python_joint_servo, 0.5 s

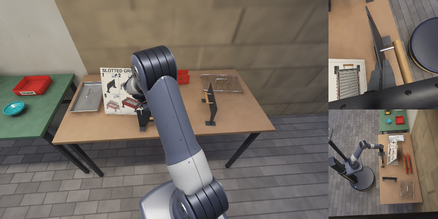R joints -8 50 78 -31 69 130, 527 -43 149, -16 -50 -85, -96 29 1, 2. Torso joints 541. Base. Camera 15 126 784, 61 -24 -75, -36 -93 0
arm.servo_j([-0.137, 0.879, 1.363, -0.535, 1.212, 2.268])
arm.gripper.move(0.002)
torso.move(0.541)
base.move(0.000, 0.000, 0.000)

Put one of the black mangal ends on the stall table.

arm.servo_j([-0.138, 0.839, 1.355, -0.527, 1.254, 2.244])
arm.gripper.move(0.000)
